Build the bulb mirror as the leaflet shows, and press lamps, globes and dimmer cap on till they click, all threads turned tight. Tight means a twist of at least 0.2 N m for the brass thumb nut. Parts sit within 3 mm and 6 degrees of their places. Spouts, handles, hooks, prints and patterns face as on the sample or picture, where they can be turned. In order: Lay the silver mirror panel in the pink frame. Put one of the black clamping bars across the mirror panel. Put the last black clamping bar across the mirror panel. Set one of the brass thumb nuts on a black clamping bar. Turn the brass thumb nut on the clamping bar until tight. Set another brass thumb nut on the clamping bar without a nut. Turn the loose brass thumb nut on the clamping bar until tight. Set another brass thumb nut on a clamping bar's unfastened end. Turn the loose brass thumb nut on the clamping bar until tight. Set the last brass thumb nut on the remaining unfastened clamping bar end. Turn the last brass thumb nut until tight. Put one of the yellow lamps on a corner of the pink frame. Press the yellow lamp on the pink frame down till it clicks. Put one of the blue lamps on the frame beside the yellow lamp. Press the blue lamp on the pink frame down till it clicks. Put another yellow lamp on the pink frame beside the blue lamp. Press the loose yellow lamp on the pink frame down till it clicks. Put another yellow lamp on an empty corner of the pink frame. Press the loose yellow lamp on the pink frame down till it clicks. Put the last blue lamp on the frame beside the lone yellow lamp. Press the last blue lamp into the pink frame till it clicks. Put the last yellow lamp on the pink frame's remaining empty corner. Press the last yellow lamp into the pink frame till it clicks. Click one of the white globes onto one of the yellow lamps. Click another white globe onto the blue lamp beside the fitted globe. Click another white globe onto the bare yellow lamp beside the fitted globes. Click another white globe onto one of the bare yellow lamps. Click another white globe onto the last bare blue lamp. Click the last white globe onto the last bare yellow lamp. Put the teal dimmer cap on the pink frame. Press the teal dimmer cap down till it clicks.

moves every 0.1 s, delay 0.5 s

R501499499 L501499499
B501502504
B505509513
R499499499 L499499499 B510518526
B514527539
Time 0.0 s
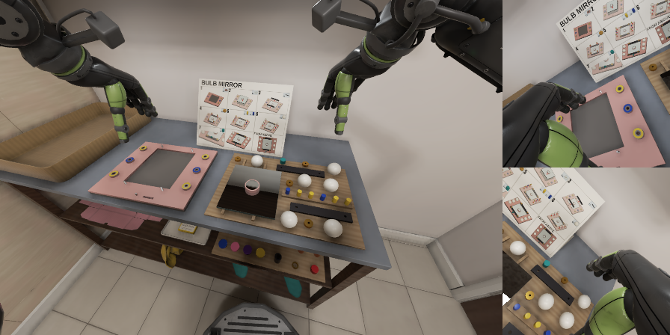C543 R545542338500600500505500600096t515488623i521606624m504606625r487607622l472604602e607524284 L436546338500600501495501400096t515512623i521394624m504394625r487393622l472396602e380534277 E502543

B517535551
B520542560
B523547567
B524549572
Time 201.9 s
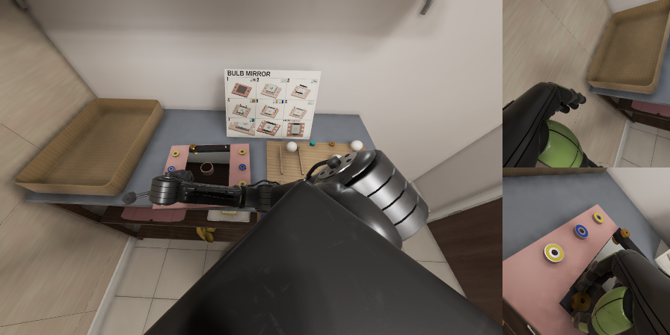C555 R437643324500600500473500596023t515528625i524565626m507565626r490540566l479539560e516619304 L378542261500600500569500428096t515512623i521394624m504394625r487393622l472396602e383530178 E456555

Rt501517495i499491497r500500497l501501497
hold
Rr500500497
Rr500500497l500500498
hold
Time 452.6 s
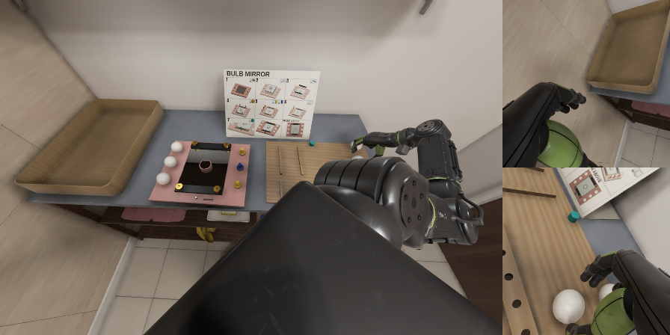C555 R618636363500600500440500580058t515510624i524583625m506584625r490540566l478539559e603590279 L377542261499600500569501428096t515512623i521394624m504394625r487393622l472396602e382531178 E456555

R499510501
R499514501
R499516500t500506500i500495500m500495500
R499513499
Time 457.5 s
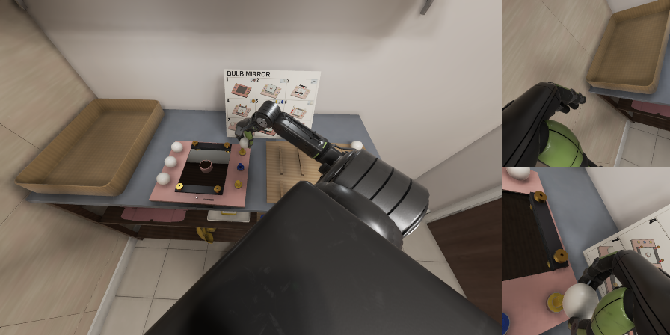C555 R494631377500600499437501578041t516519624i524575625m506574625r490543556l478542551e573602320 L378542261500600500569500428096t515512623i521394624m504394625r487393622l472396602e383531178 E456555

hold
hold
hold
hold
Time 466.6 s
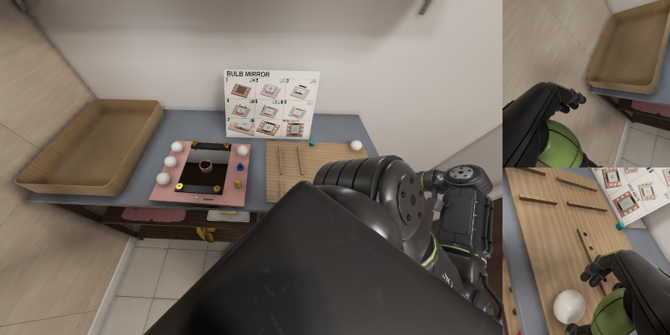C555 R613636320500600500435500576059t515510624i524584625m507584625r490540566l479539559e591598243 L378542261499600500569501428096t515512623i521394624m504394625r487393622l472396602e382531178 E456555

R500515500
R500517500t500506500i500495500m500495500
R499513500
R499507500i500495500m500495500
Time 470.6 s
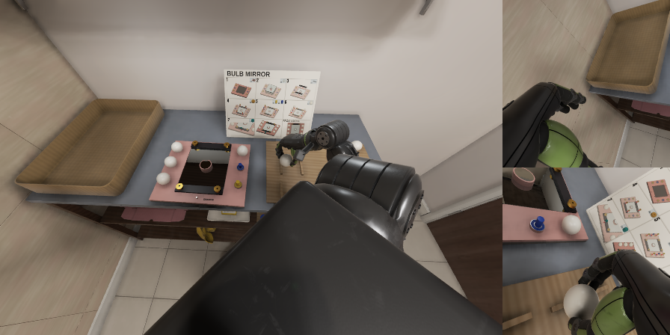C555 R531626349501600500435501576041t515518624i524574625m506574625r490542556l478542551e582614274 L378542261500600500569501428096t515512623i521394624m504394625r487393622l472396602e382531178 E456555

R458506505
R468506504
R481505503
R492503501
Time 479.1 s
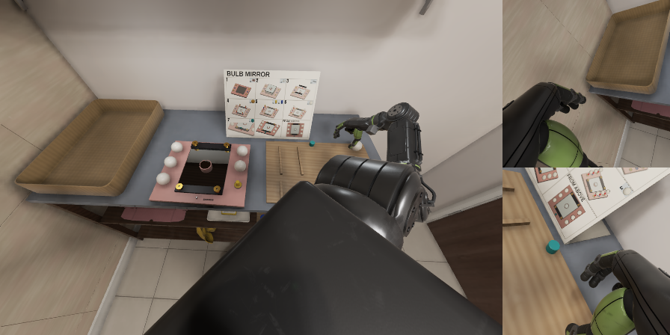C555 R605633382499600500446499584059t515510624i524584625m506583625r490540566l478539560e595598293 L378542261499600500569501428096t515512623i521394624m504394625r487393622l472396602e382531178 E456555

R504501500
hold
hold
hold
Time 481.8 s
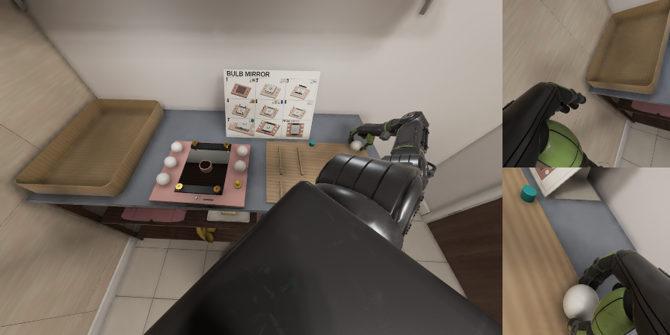C555 R625644386500600500448500585042t515517624i524574625m506574625r490540565l479539559e596588308 L377542261499600500569501428096t515512623i521394624m504394625r487393622l472396602e382531178 E456555

R497495498500499500500
R492490497500498500500r500501497l500501498
R482483493500496500500
R472477489500493500500
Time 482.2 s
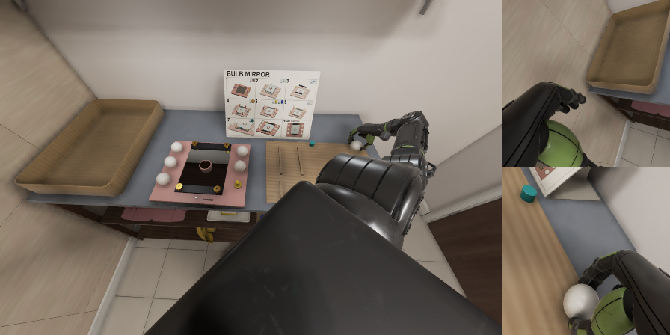C555 R625644386500600500448500585041t515518624i524574625m507574625r490540561l479539555e596588308 L377542261499600500569501428096t515512623i521394624m504394625r487393622l472396602e382531178 E456555

R466475486500491501500t502522495r500501498l500501498
R463475486500491501500
R459478485500491500500
R455482483500490500500r499502499l500501500
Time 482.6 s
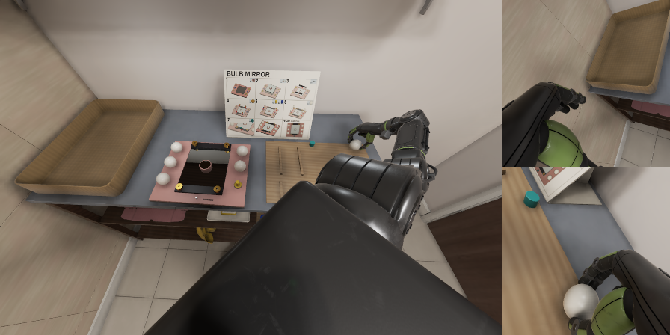C555 R622642385501600500446500584041t515518624i524574625m507574625r490541558l479540553e596589306 L377542261499600500569501428096t515512623i521394624m504394625r487393622l472396602e382531178 E456555

R452487482500489501500
R449491481500489501500
R448493480500489501500
R447493480500489501500
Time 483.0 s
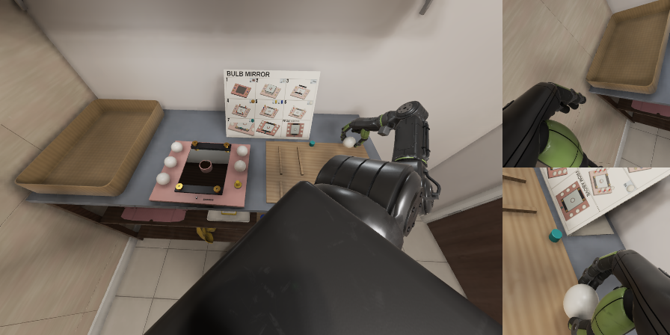C555 R607631379501600500436501577041t515518624i524574625m507574625r490542556l478541551e597594296 L377542261499600500569501428096t515512623i521394624m504394625r487393622l472396602e382531178 E456555

R447493480499489501500
R448493481499489501500
R448494481500489501500
R447496481500489501500
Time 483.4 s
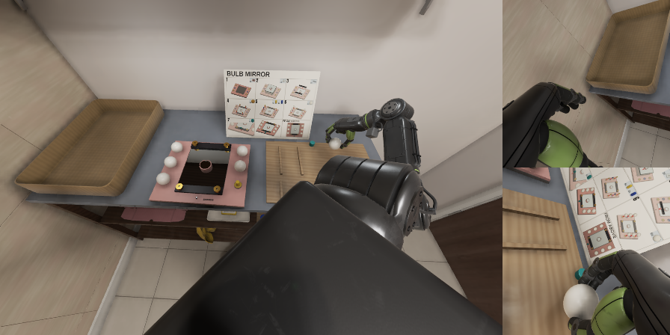C555 R586627371501600500424501565041t515518624i524574625m507574625r490543556l478542551e595600288 L378542261499600500569501428096t515512623i521394624m504394625r487393622l472396602e382531178 E456555

R448499481500489501500
R448502481500489501500
R449503481500489501500
R448503481500489501500
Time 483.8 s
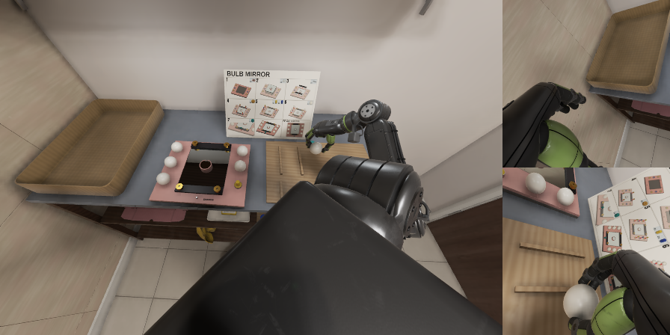C555 R563625363501600500414501552041t515518624i524574625m507574625r490543556l478542551e593603284 L378542261499600500569501428096t515512623i521394624m504394625r487393622l472396602e382531178 E456555

R448503480500489500500
R448503480500489500500
R449503480500489501500
R449503480500489501500
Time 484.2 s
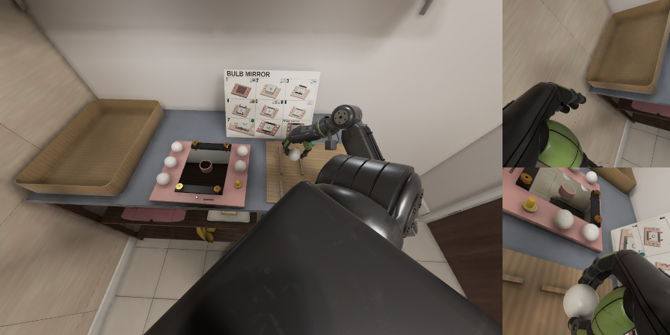C555 R540625354501600500407501537041t515518624i524574625m507574625r490543556l478542551e590606285 L378542261499600500569501428096t515512623i521394624m504394625r487393622l472396602e382531178 E456555

R449503480500490501500
R450504481500490501500
R457505484500491501500e474510517
R466506487500494501500
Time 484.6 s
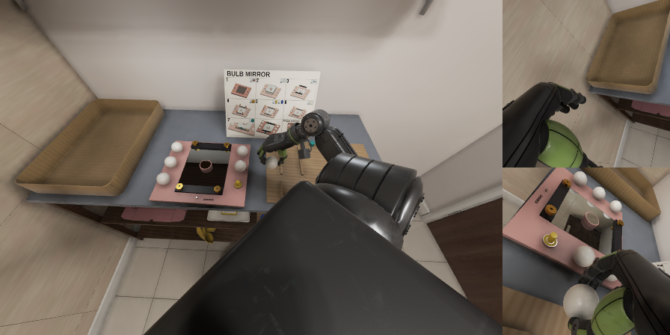C555 R518627345501600500402501521041t515518624i524574625m507574625r490543556l478542551e586608291 L378542261499600500569501428096t515512623i521394624m504394625r487393622l472396602e382531178 E456555

R479506491500497501500
R490503496
R497501498500499500500
hold
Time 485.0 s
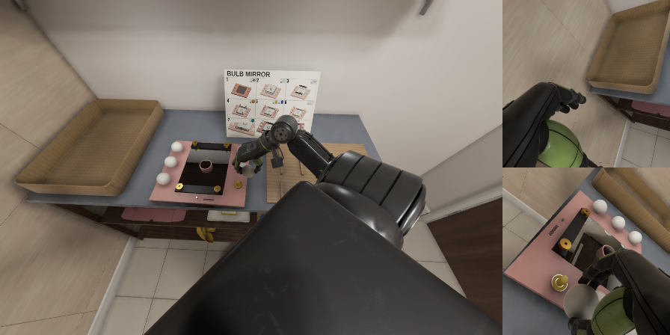C555 R496629337501600500400501505041t515518624i524574625m507574625r490543556l478542551e578611301 L378543261500600500569501428096t515512623i521394624m504394625r487393622l472396602e382531178 E456555

hold
hold
hold
hold
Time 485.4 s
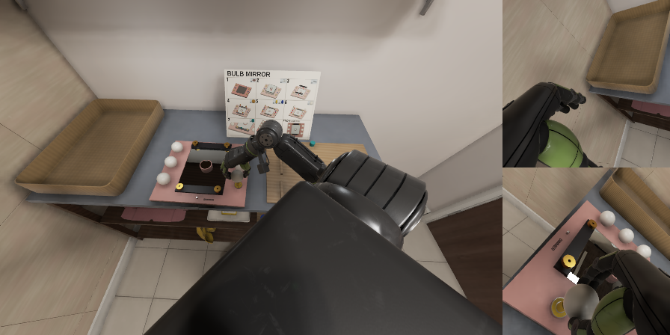C555 R488631334500600500400500501041t515518624i524574625m507574625r490543556l478542551e571614303 L378543261500600500569500428096t515512623i521394624m504394625r487393622l472396602e383531178 E456555

R502499500
R503499500
R502499500
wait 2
R501502498
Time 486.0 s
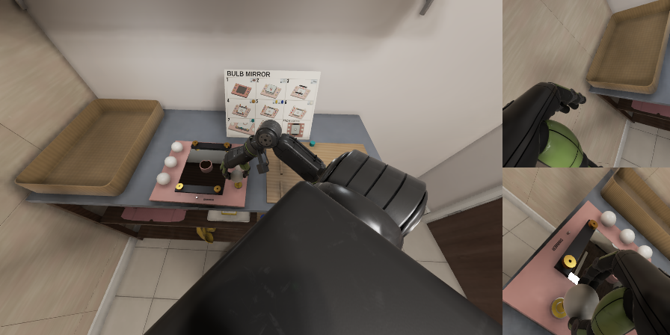C555 R488632334501600500400501500041t515518624i524574625m507574625r490543556l478542551e570614304 L378543261500600500569500428096t515512623i521394624m504394625r487393622l472396602e383531178 E456555

R501506496
R502510495
R502513495
R501514496
R501514498
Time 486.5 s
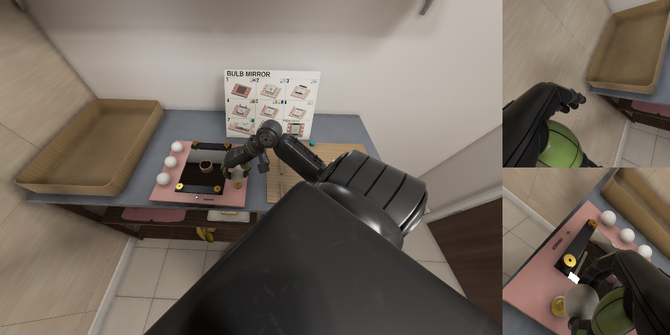C555 R488632334501600500400501500041t515518624i524574625m507574625r490543556l478542551e571614304 L378543261500600500569500428096t515512623i521394624m504394625r487393622l472396602e382531178 E456555

R501511500
R501508500
R501505499
R501503499
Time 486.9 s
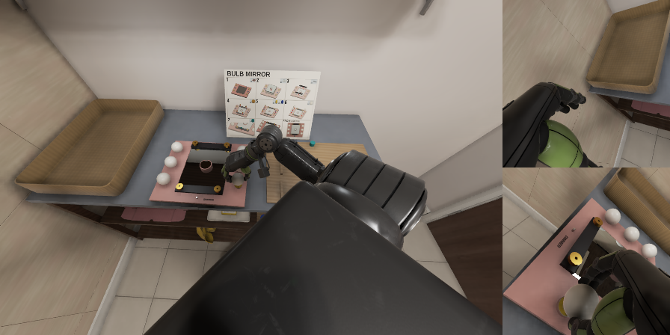C555 R488636333501600500400501500041t515518624i524574625m507574625r490543556l478542551e572615301 L378543261500600500569500428096t515512623i521394624m504394625r487393622l472396602e382531178 E456555

hold
hold
Rt503527493i499487497m499485495
R501503500t504540486i498480495m499479492r500500501
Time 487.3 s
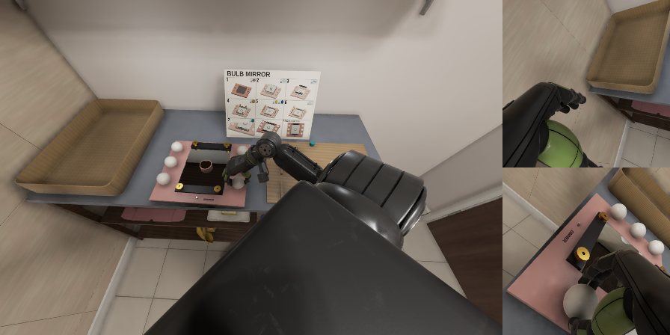C555 R488641332501600500400501500041t515518624i524574625m507574625r490543556l478542551e573615298 L378543261500600500569500428096t515512623i521394624m504394625r487393622l472396602e382531178 E456555

R501505499t505544483i497477494m499476491
R501507499t505545481i497477493
R501509500500500500500r500500499
R501511500
R502512500
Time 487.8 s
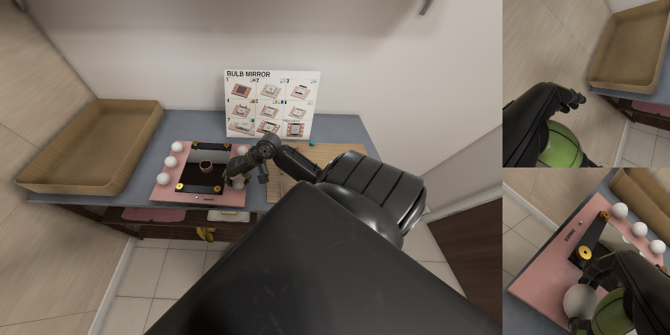C555 R488642332501600500400501500041t515519624i524574625m507574625r490543556l478542551e573615298 L378543261500600500569500428096t515512623i521394624m504394625r487393622l472396602e382531178 E456555

R502514500e498504492
R502517500e498504492
R502519500
R501500501500500500500
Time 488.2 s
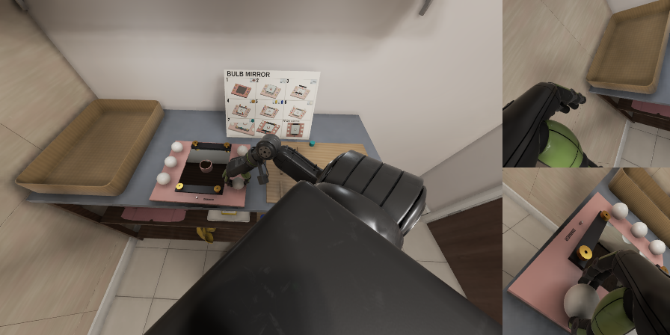C555 R488643333500600500400500500039t515519624i524573625m506573625r490543556l478542551e573615298 L378542261500600500569501428096t515512623i521394624m504394625r487393622l472396602e382531179 E456555

R502499501499500499500
R501501501
hold
hold
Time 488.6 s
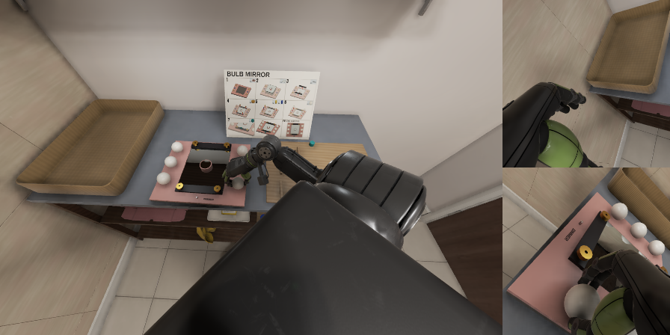C555 R487643333499600501400499500039t516518624i524571624m506572624r490543556l478542551e572616297 L378542261500600501569501428096t515512623i521394624m504394625r487393622l472396602e382531179 E456555

hold
R502500500500500498500t502534490i498485497m499484495
R502499500t500510498i499496499m500495499
Rt500499500i500501500m500501500
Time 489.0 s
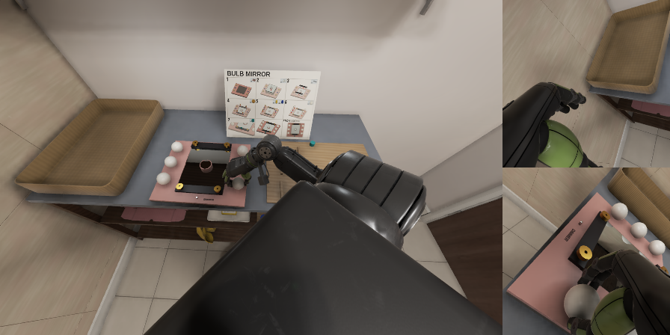C555 R488643332499600500400499500039t516518624i525571624m506572624r490543556l478542551e573616296 L378542261500600500569500428096t515512623i521394624m504394625r487393622l472396602e383531178 E456555

R502499500t500497500i500503500m500503500
Rt500494500i500505500m500505500r500500501
R502499500500500500500t499491499i499511500m500510500r500499502l500500503
Rt499495500i499511500m500510500r500498506l501498505
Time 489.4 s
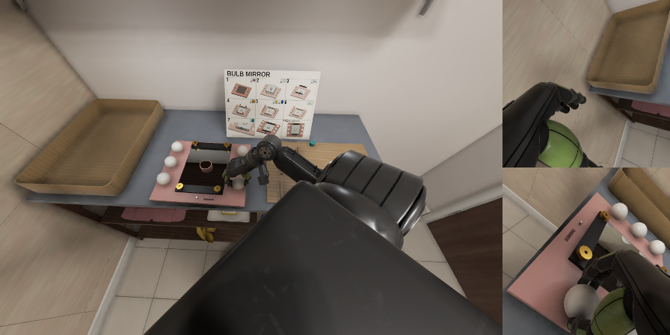C555 R488643332499600500400499500039t516518624i525572625m506573624r490543556l478542551e572616297 L378542261500600500569501428096t515512623i521394624m504394625r487393622l472396602e382531178 E456555

Rt499499500i499504500m500504500r500499504l501497506
Rm500499501r500497504l501498504
Rr500498503
R500495499t500501500r500499503l500500502
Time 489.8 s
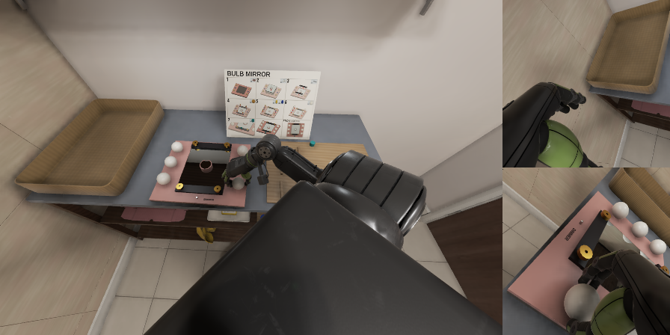C555 R488643332500600500400500500047t516515624i525575625m506576625r490543556l478542551e573616297 L378542261500600500569500428096t515512623i521394624m504394625r487393622l472396602e383531178 E456555

R501489499500501500500r500500502
R503481501500504500500i500500501r500500502
R507474504500507500500r500500502l501500501
R514474509500511500500t500512501i500488501m500489500r500501502
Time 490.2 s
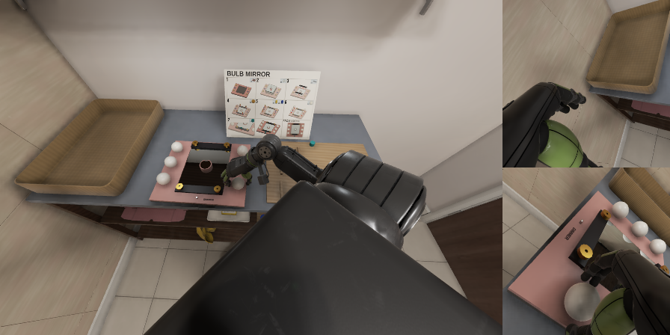C555 R488643332500600500400500500059t515510624i524583625m506584625r490541561l478539557e573616297 L378542261500600500569500428096t515512623i521394624m504394625r487393622l472396602e382531178 E456555

R524483515500514500500t500512500i500494500m500494499r500501500l501500500e509497493
R531491519500516500500t500504500i500497499r500501500
R534495522500518500500t500503500i500496500m500496500
R535496523500519500500t501510498i500491499m500494499
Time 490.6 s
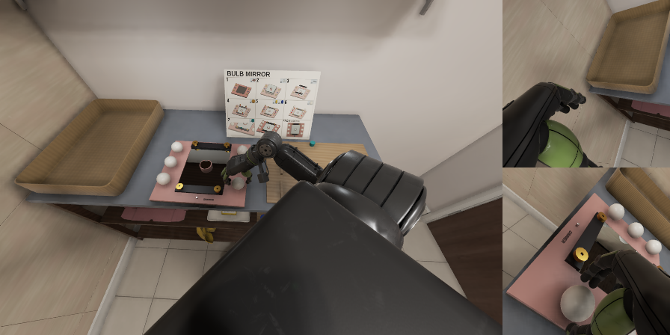C555 R489639332500600500400500503057t515511624i524583625m506582626r490539564l478539559e573615298 L378542261500600500569500428096t515512623i521394624m504394625r487393622l472396602e382531178 E456555

R536496523500519500500t502528492i499483496m500486496r500500497l500500498
R535497522500519500500t500504499i500497499m500498499r500500501l500499500
R535497522500519500500t499492502i500504501m500502502r500500501l500500501e503501488
R535496523500518499500e501501491
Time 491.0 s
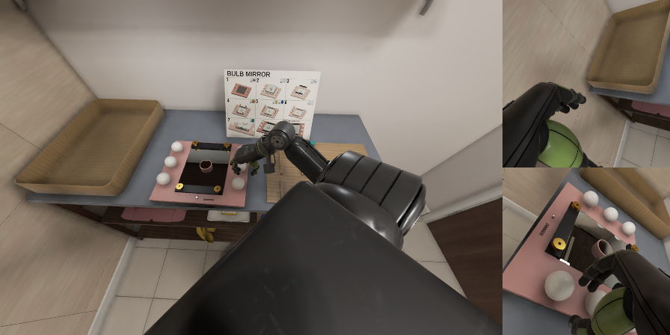C555 R498631339500600500403500523040t515520624i524576626m506576625r490540566l479539559e577614296 L378543261500600500569500428096t515512623i521394624m504394625r487393622l472396602e383531178 E456555

R535496523500518499500e502500494
R534497523500518500500
R534499522500518500500
R534500522500519499500
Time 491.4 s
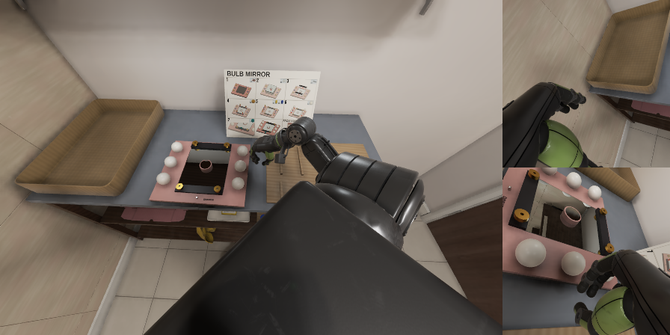C555 R513629349500600500413500550012t516538620i523563623m506565622r490540564l479539558e581612289 L378542261500600500569500428096t515512623i521394624m504394625r487393622l472396602e382531178 E456555

R534502522500519499500
R534504522500519500500
R534505522501519500500
R534504522501518499500
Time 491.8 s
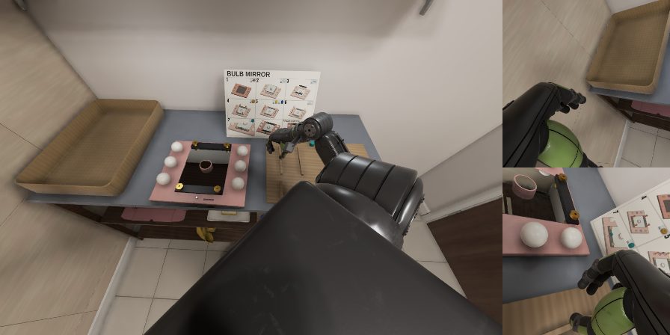C555 R528628359499600500431500572033t515523624i523570625m506571626r490540566l479539560e582612286 L378543261500600500569501428096t515512623i521394624m504394625r487393622l472396602e382531178 E456555

R534504522500518499500
R533505522500518500500
R532506521500516500500
R530508519500514499500
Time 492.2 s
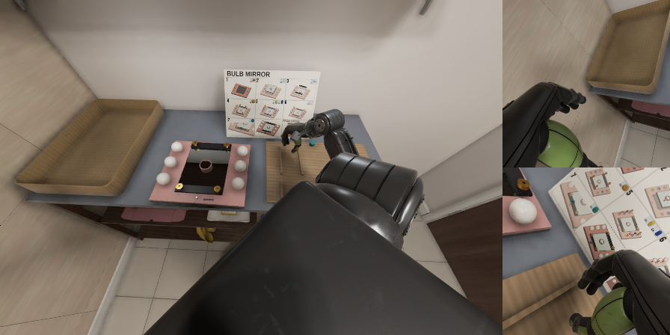C555 R543629369499600499454500589033t515523624i523570625m506571626r490540566l479539560e582613286 L378542261500600500569501428096t515512623i521394624m504394625r487393622l472396602e382531178 E456555

R527511518501512499500
R524512516501510500500
R522512514500508500500
R517509510500506499500
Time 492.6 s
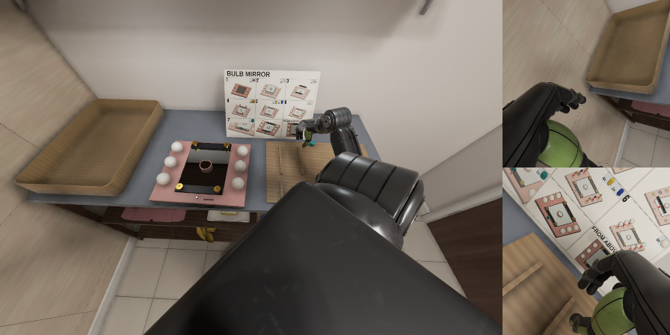C555 R557631379499600500480500598033t515523624i523570625m506571626r490540566l479539560e580613289 L378542261500600500569501428096t515512623i521394624m504394625r487393622l472396602e382531178 E456555

R510505506501504499500
R504502502
R501500500
hold
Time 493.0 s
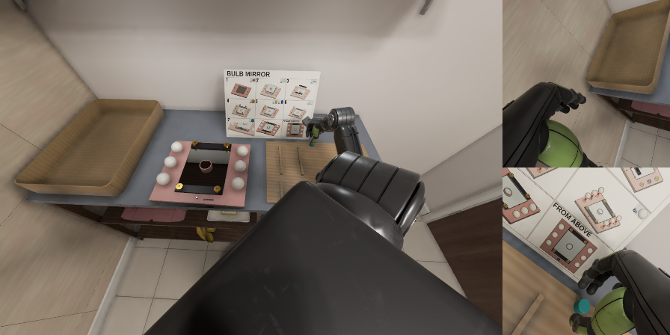C555 R570636387499600500499500600033t515523624i523570625m506571626r490540566l479539560e579613292 L378542261500600500569501428096t515512623i521394624m504394625r487393622l472396602e382531178 E456555

hold
hold
hold
hold
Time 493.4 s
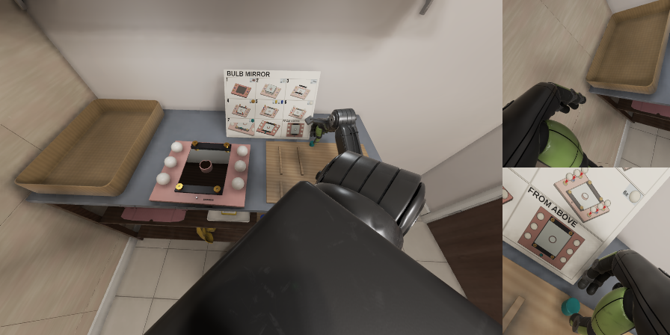C555 R575639391500600500506500600033t515523624i523570625m506571626r490540566l479539560e579613294 L378542261500600500569500428096t515512623i521394624m504394625r487393622l472396602e382531178 E456555

hold
R499498498
hold
R500499499
hold
R500501500
R501505499
R501510499499500500500
R500514499
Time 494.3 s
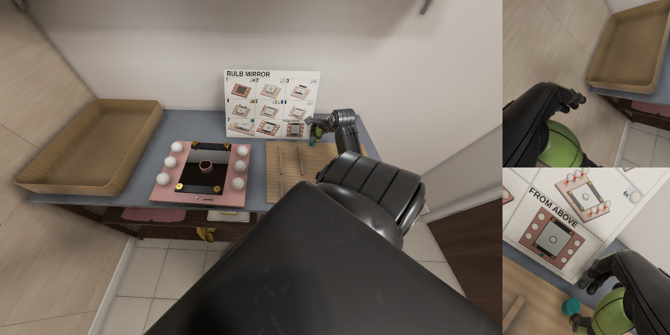C555 R575639391500600501506499600033t515523624i523570625m506571626r490540566l479539560e579613294 L378542261500600500569500428096t515512623i521394624m504394625r487393622l472396602e382531178 E456555

R500512499t500505500i500495500m500494500
R500508499
R500503499t500505500i500495500m500494500
Rt500504500i500495500m500494500
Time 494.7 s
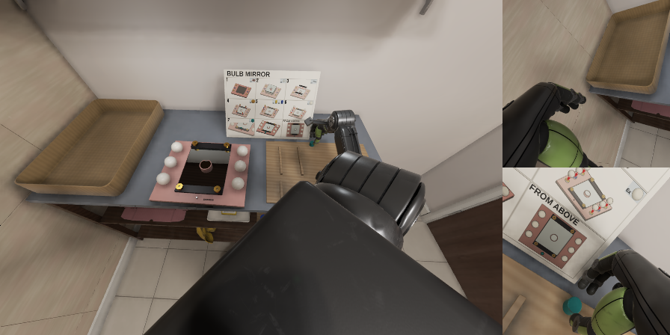C555 R575641391500600500506500600033t515523624i523570625m506571626r490540566l479539560e579613294 L378542261500600500569500428096t515512623i521394624m504394625r487393622l472396602e382531178 E456555

Rt500504500i500495500m500494500
Rt500504500i500495500m500494499
Rt500499500i500495500m500500499
Rt500507498i500498499m500496498r500500499l500500499
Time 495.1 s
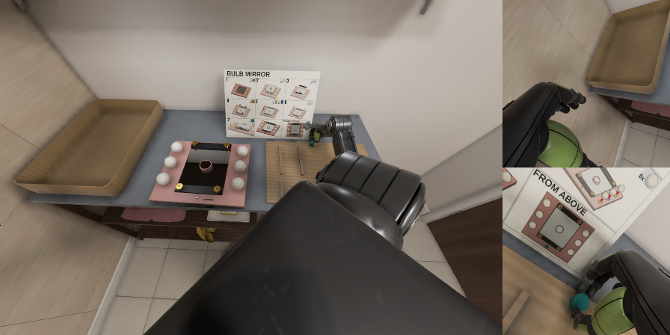C555 R575646391500600500506501600024t515527624i523566625m506566626r490540566l479539560e578614293 L378542261500600500569500428096t515512623i521394624m504394625r487393622l472396602e382531178 E456555

Rt501515496i499495498m500493497r500500497l500500497
Rt502518495i499495498m500492497
Rt501514496m500494497r500500497l501500497
Rt501513496r500500497l501501498
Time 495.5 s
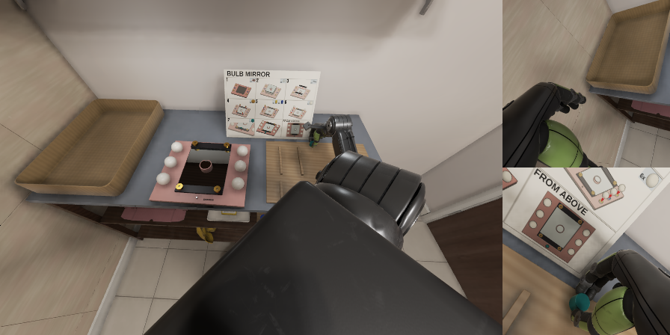C555 R575646391500600500506500600018t515528625i524562626m506561626r490540566l479539560e577614293 L378542261500600500569501428096t515512623i521394624m504394625r487393622l472396602e382531178 E456555

Ri499494498m499493497l501501498
Rr500500497l500500498
R499497499l500500498
R496494497500498500500r500501497l500500498
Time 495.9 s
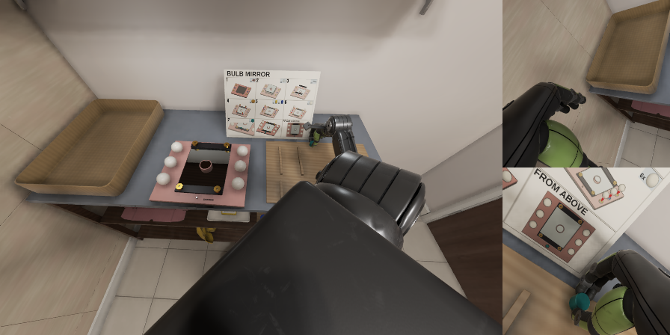C555 R575646391500600500506500600016t515530624i524561625m507561625r490540563l479539557e577614293 L378542261500600500569500428096t515512623i521394624m504394625r487393622l472396602e382531178 E456555

R489488493500495500500
R480481488500491500500r500501498l500501498
R472478483500488500500
R466477481500486501500t501514496i499493498r499501498
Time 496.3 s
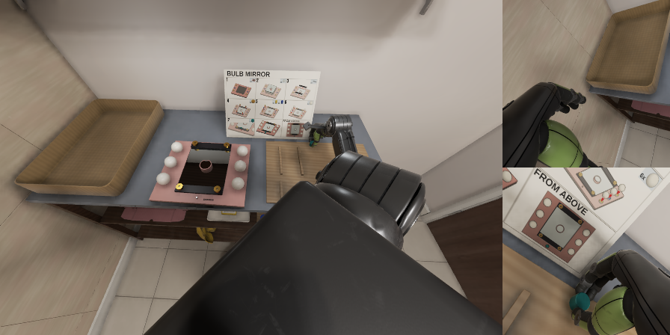C555 R575646391500600500506500600016t515530624i524561625m506561625r490540560l479540555e577614293 L378542261500600500569500428096t515512623i521394624m504394625r487393622l472396602e382531178 E456555

R462480479500484501500t501515495i498492497m500492497l500501499
R459485476500483500500t501517495m500491497
R455490474500483500500i498491497r500502499
R454492474500482500500t501518494
